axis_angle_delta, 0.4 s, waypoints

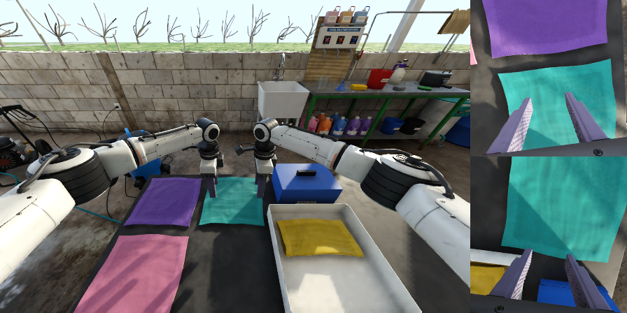R 578 -96 94, -1 -1 -100, 100 -1 -1, 57. L 580 85 94, 0 0 -100, 100 -1 0, 56. Base. Head 0 37. Camera 156 0 574, 80 0 -60, 0 -100 0

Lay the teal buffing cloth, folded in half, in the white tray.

right position: 2.2 1.5 -4.8; rotation: 0.14 -0.80 -0.59 0.6
left position: 2.4 1.4 -4.8; rotation: 0.28 -0.02 -0.96 0.4
base: 0.0 0.0 0.0
